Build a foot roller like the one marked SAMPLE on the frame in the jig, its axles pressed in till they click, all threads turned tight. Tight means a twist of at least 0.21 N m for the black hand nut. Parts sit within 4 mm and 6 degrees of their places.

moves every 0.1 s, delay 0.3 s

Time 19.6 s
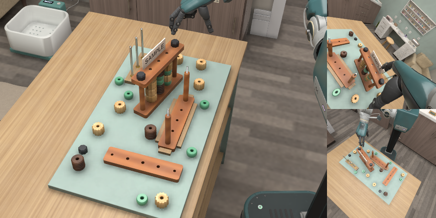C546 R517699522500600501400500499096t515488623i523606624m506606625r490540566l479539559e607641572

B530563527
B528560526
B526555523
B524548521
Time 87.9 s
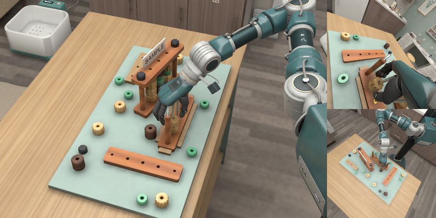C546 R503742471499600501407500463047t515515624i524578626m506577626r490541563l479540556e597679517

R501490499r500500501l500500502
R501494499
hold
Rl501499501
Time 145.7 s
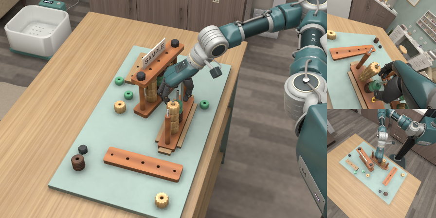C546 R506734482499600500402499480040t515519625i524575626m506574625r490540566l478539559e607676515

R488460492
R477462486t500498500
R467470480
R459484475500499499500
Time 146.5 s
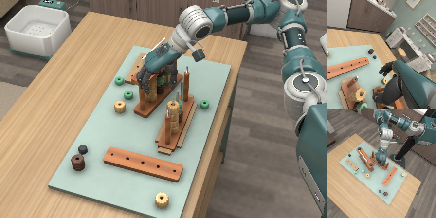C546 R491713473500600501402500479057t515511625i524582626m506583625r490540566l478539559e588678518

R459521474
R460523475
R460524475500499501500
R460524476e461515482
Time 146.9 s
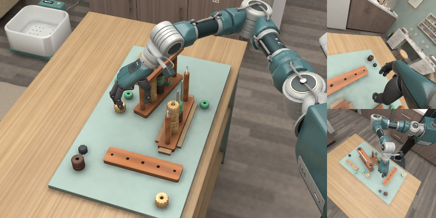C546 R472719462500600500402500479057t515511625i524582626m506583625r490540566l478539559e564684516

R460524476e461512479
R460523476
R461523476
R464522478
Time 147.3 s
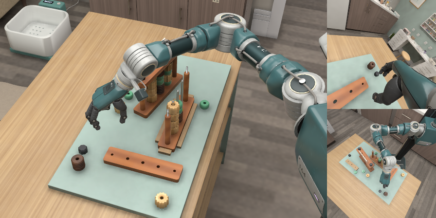C546 R455729452500600500403500478057t515511625i524582626m506583625r490540566l478539559e545691509

R468519481
R474515484500499501500
R481512488
R490507493
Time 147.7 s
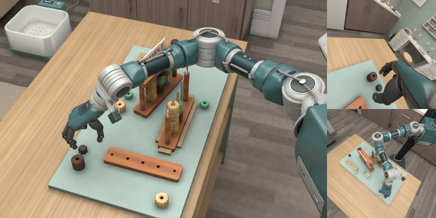C546 R438738443500600500403500478057t515511625i524582626m506583625r490540566l478539559e530696498

hold
hold
hold
R501499500
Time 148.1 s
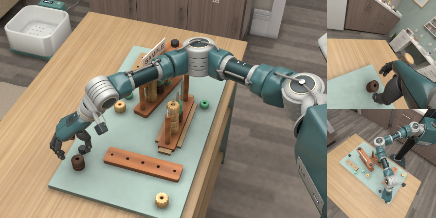C546 R431742439500600500403500477057t515511625i524582626m506583625r490540566l478539559e523699491

R501501500t500503500i500498500m500497500
R501508500501500501500t500505500i500495500m500495500
R501517501t500505500m500495500
R501520500t500504500i500495500m500495500
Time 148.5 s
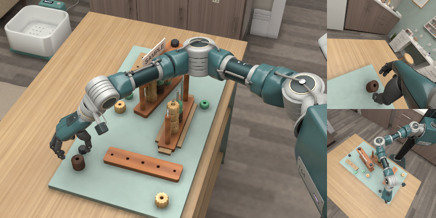C546 R431742439500600500403500477057t515511625i524582626m506583625r490540566l478539559e523699491

R501518500t500504500i500494500m500495500
R501514499t500504500i500494500m500495500
R502511500t500504500i500494500m500495500
R502506499t500504500i500494500m500495500
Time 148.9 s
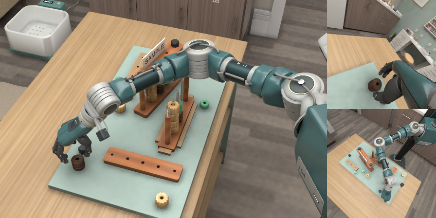C546 R431749439499600501403499477045t515516625i524577626m506577625r490540566l478539559e524701491

Rt500505500i500494500m500495500
R501499499t500505500i500494500m500495500
Rt500500499i500499500m500495500
Rm500498500
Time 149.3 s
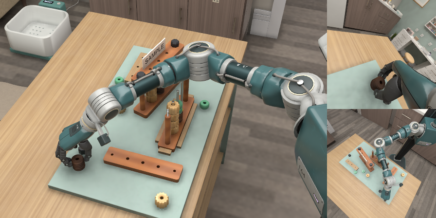C546 R431753439499600501403499477034t515520625i524569626m506570625r490540566l478539559e524703491

R501498500t500507499i499495499m500499499r500500499
R502491500t501513498i499493498m500498498r500500497l501500498
R503482500t501514498i499493498m500497498
R509476503500501500500i499493498m500496499r500500497l501501497
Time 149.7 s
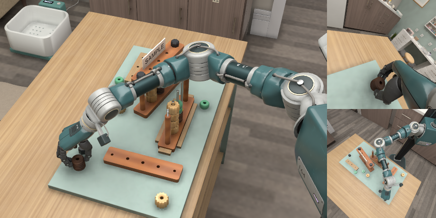C546 R431753439499600501403499477033t515519624i524568626m506567626r490540566l478539559e524703491

R517474508i499492498r500500497
R528476515500502500500m500495499l501500498e521485522
R536478520r500500497l500500498
R541479522500502500500t502513497l500500498
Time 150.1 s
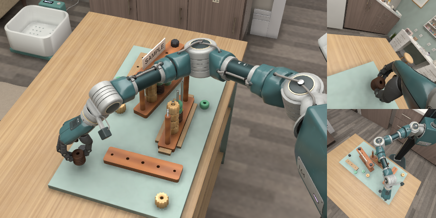C546 R433746440499600501403499478030t515522624i524567626m506567625r490540563l479540556e525701493

R543480523r500501497l500500498
R544479523500502499500r500501497l500501498
R544479524t502513498i499491498l500501498
R544479524500502499500
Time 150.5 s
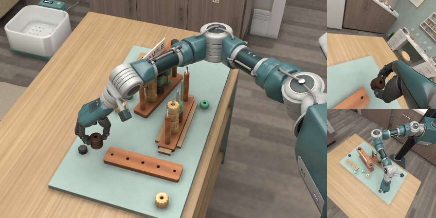C546 R448737449498600501402498480030t515522624i524567626m506567625r490540560l479540554e536695503

R543478524r500501499l500501499
R544478523500502499500
R543478523
R544479524500502499500r500501499e551484508
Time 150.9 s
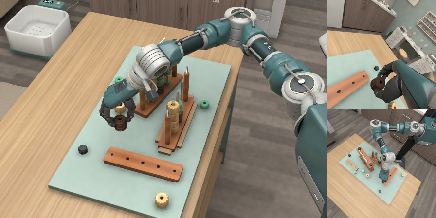C546 R466729459499600501401499483030t515522624i524567626m506567625r490541557l478541552e553688513

R543479524500502500500
R543479524500502500500
R543479523
R540481521500501499500
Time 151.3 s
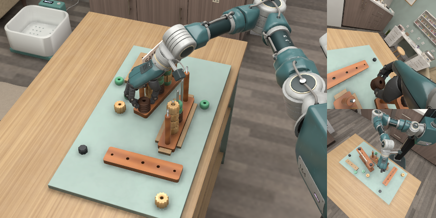C546 R484721469499600501401499486030t515522625i525567626m506567625r490542556l478542551e574681518

R535484519500502499500
R526494515
R518503510
R509506504
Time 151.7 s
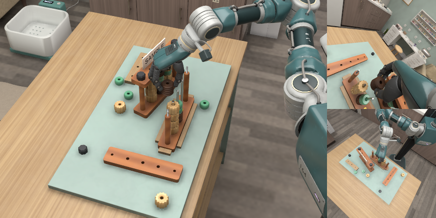C546 R500713479499600501401499488030t515522625i525567626m506567625r490542556l478542551e597676517

hold
R500500499
hold
hold
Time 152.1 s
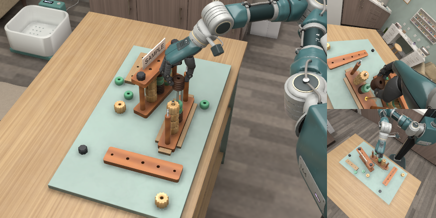C546 R507713483499600501401499489030t515522625i525567626m506567625r490542556l478542551e608674514

R500501499500501500500
R499503499
R499505499
R500506499e500503500
R500505499e500503500
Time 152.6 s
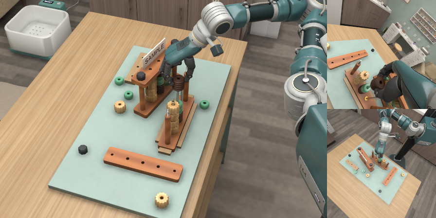C546 R507714483500600501401500489030t515522625i525567626m506567625r490542556l478542551e608674514

R500505499e501502500
R500506499
R500506499
R500504499
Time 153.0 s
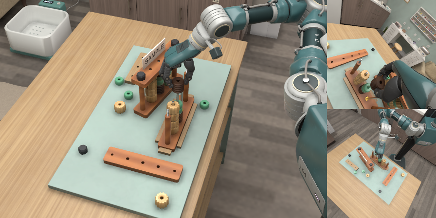C546 R507716483500600501401500490030t515522625i525567626m506567625r490542556l478542551e607675514

hold
hold
hold
R501509499
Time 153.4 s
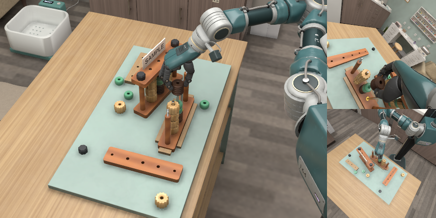C546 R507718483500600501401500490030t515522625i525567626m506567625r490542556l478542551e608675514

R501518499
R500521499
R500518499
R500515498
R501512499
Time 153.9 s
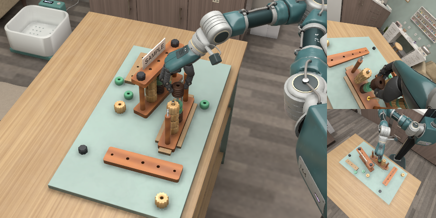C546 R507722483500600501401500490030t515522625i525567626m506567625r490542556l478542551e608674514

R500507499
R500502499
hold
hold
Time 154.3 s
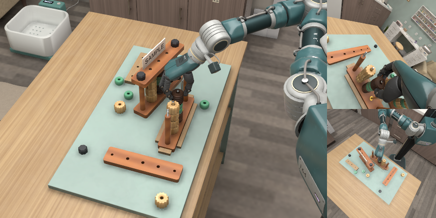C546 R507729483500600501401500489030t515522625i525567626m506567625r490542556l478542551e608674514

Rt501507499i499495499m500498499
Rt501500500i500499500m500499500
Rt500499500i500501500m500501500
Rt500499500i500502500m500502500
Rt500499500i500503500m500503500
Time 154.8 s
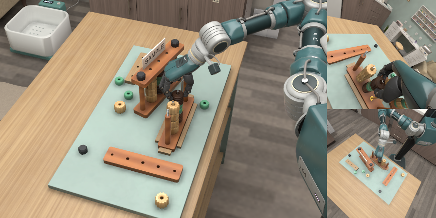C546 R507729483500600501401500489030t515522625i525567626m506567625r490542556l478542551e608674514

Rt500498500i500503500m500503500
Rt500494500i500508500m500507500r500500503l501498502
Rt500497500i499506500r500499504l500499503
Rt500499500i499504499r500498507l501498505
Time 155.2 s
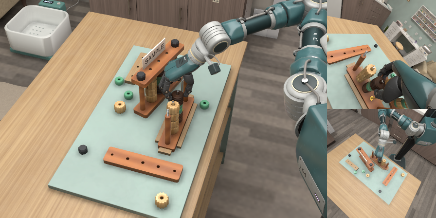C546 R507729483500600501401500489035t515520625i525570626m506569625r490542556l478542551e608674514

Rl500499504
R500497499r500500504
R500492499r500500502l500500502
R500488499r500500502
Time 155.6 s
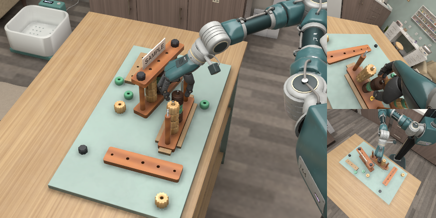C546 R507729483500600501401500489044t515516625i524576626m506576625r490541562l479540555e608674514

R501487499l500500502
R501489498r500500502
R500494498e501504501
Rl501499501
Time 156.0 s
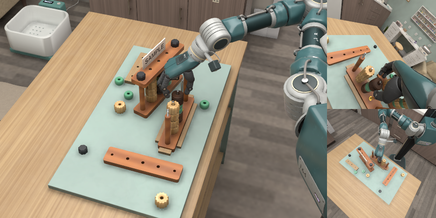C546 R507726483499600501401500489044t515517625i524577625m506576625r490541565l478540558e608674514

hold
hold
R503492502500497500500t500496500i500504500m500505500
R507485504500494500500
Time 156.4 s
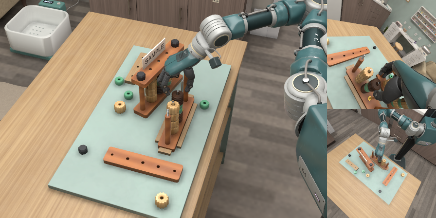C546 R507724483500600501401500490044t515517625i524577625m506576625r490541566l479539560e608675514

R510485506500489500500
R511491507500484499500
R511495509500482500500
R512497508500481500500
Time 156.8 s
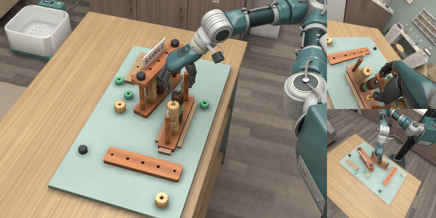C546 R508720484499600501401500484051t515514625i524580625m506580625r490541566l479539560e610675514

R513498508500481500500
R512498508500481500500
R511499508500482500500
R512499508500482500500
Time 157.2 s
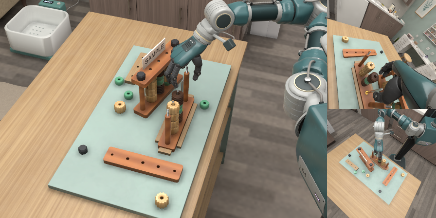C546 R513718488500600500409500459052t515513625i524581625m506581625r490541566l479539560e614677512

R512499508500481500500
R512499508500481499500
R512501509500481499500
R512503508500482500500
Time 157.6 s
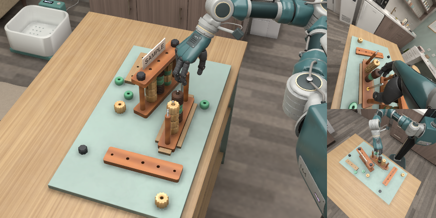C546 R518718492499600500423499436052t515513625i524581625m506581625r490541566l479539560e615681512

R511505508500482500500
R510507507501481499500
R509509506501481499500e490507505
R508511505500482500500
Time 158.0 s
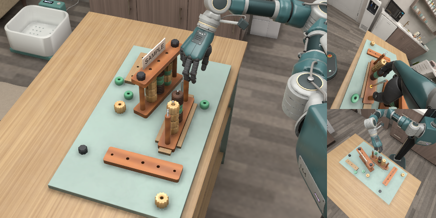C546 R523719495499600500442499418052t515513625i524581625m506581625r490541566l479539560e615683513

R507512505500482500500
R507514504500482500500
R507523504500486499500
R508533505500492499500
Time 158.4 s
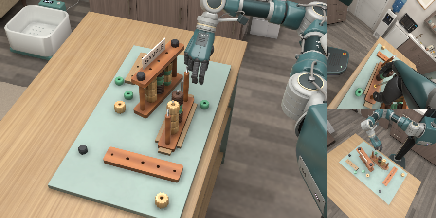C546 R527723498499600500466500406052t515513625i524581625m506581625r490541566l479539560e612685514

R507540504501496500500
R505541503
R503535500
R501527500
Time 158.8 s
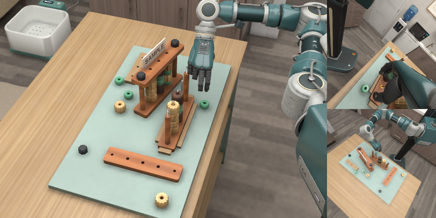C546 R530734501500600499483500401052t515513625i524581625m506581625r490541566l479539560e610686514

R500515499
R500505499
hold
hold
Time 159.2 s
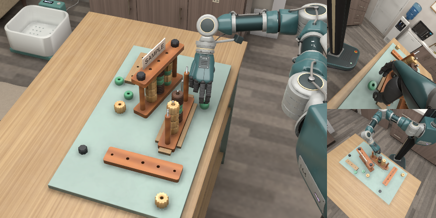C546 R531747501500600500484500401052t515513625i524581625m506581625r490541566l479539560e610687514

R501509499t500506500i500495500m500495500
R502518499
R501521499500500499500t500506500i500495500m500495500e496506501
R500518499t500505500i500495500m500495500
R500515498t500505500i500495500m500495500
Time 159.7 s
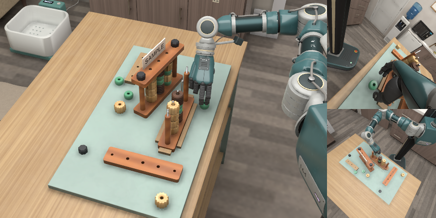C546 R531749501499600500484500401051t515514625i524580625m506580625r490541566l479539560e610687514

R501512499t500505500i500495500m500495500
R501507499t500505500i500495500m500495500
Rt500505500i500496500m500495500
Rt500506499i500496500m500495500
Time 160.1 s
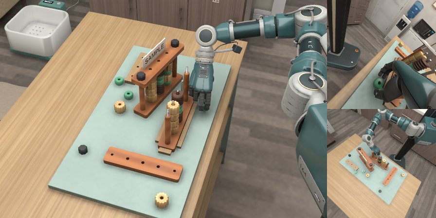C546 R531757501500600500484500401036t515521625i524573625m506573625r490541566l479539560e609688515

Rt500501499i500495500m501500500
Rt500505499i500499500m500498499r500500499
R500500499t500510498i499498499m500496498r500500498l500501498
Rt501513497i499497499m500494498r500500497l501500497
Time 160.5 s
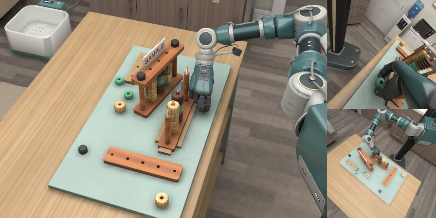C546 R532759501500600500484500401028t515525625i524568625m506568626r490541566l479539560e608688515

R500498499t501510498m500495499r500500497l501500497
R500491499r500500497l501500497
R500482499t500509498m500495498r500500497
R500472499r500500497l500500498
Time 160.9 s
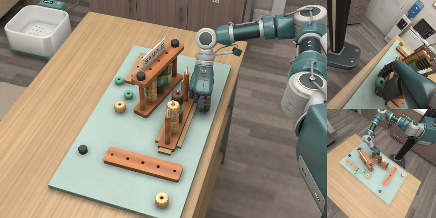C546 R532759501500600500484500401026t515526624i524568625m506568625r490540564l479539558e608688515

R499465498r499500497l500500498
R498458498t500510498l500500498
R496455498500501500500i499495499m500494498r500501497l500501498
R495459497499505500500l500501498
